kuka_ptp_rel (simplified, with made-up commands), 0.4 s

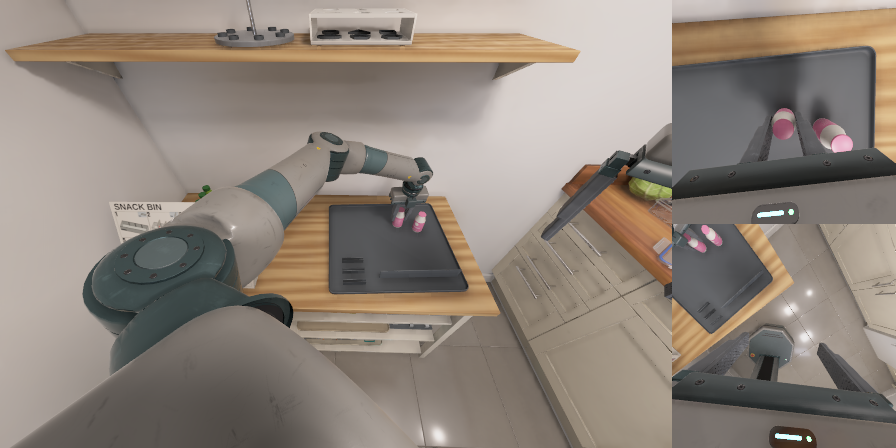R joints 120 28 -97 108 -63 89 -102, 515 -87 456, 0 0 -100, 0 -100 0, 128. L joints 78 31 -102 60 -100 68 83, 768 340 51, 11 13 -98, 76 -65 0, 40. Torso joints 817. Base. Head 45 47. Camera 113 57 722, 48 48 -73, 71 -71 0

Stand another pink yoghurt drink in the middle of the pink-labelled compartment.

R: PTP_REL {A1 0.06, A2 0.03, A3 0.02, A4 0.14, A5 0.03, A6 -0.03, A7 0.11}
L: PTP_REL {A1 3.15, A2 3.49, A3 0.29, A4 5.81, A5 0.20, A6 2.88, A7 1.45}
L: GRIP(29.9)
